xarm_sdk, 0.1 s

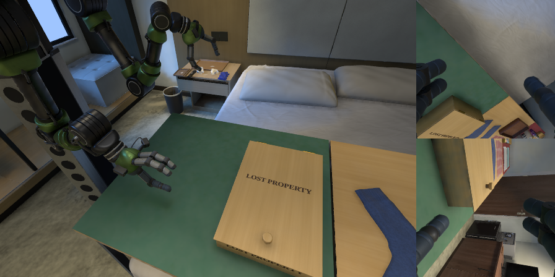R 450 -405 164, 90 -33 -28, 26 -10 96, 81, tips 0 -49 145, 12 48 146, -12 48 147. L 548 121 275, 42 0 -91, 79 50 37, 84, tips 0 51 145, 12 -50 147, -12 -50 147. Base. Camera 603 -748 607, -7 75 -66, 100 3 -7
right.set_servo_cartesian([449.8, -404.9, 163.7, 106.4, -0.2, 70.0])
right.set_gripper_position(543)
right.move_thumb(0.0, -49.3, 145.5)
right.move_index(11.5, 48.3, 146.5)
right.move_middle(-11.5, 48.5, 146.7)
left.set_servo_cartesian([548.3, 120.9, 274.6, 158.1, 12.0, 117.5])
left.set_gripper_position(569)
left.move_thumb(0.0, 51.4, 145.4)
left.move_index(11.5, -49.9, 147.0)
left.move_middle(-11.5, -50.4, 146.9)
base.move(0.0, 0.0, 0.0)

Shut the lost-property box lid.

right.set_servo_cartesian([443.3, -404.5, 165.1, 104.0, 0.1, 70.1])
right.set_gripper_position(550)
right.move_thumb(0.0, -49.6, 145.4)
right.move_index(11.5, 48.9, 146.4)
right.move_middle(-11.5, 49.1, 146.6)
left.set_servo_cartesian([548.5, 120.7, 274.5, 158.1, 11.9, 117.5])
left.set_gripper_position(573)
left.move_thumb(0.0, 51.6, 145.4)
left.move_index(11.5, -50.3, 147.0)
base.move(0.0, 0.2, 0.0)
